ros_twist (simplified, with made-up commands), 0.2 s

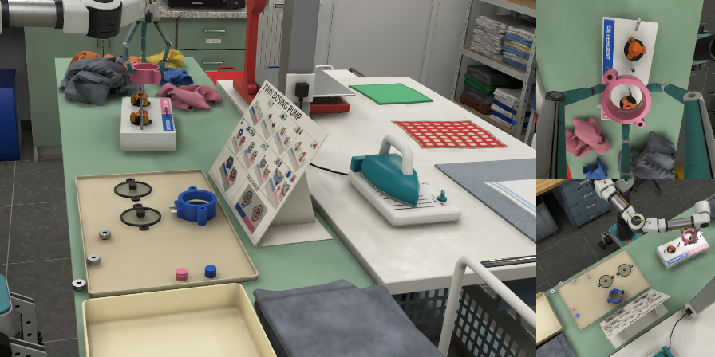R 608 66 203, -1 0 -100, -77 63 0, 88, tips 0 -49 199, 44 26 199, -45 26 200. Base. Camera 61 -1924 752, 41 82 -40, 91 -42 7

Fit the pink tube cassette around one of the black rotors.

twist: {linear: {x: 0.002, y: 0.131, z: -0.030}, angular: {x: 0.00, y: -0.02, z: -0.68}}
gripper: {position: 0.074}
thumb: {thumb_x: 0.000, thumb_y: 0.000, thumb_z: 0.000}
index: {index_x: 0.000, index_y: 0.000, index_z: 0.000}
middle: {middle_x: 0.000, middle_y: 0.000, middle_z: 0.000}
cmd_vel: {linear: {x: 0.000, y: 0.000}, angular: {z: 0.00}}
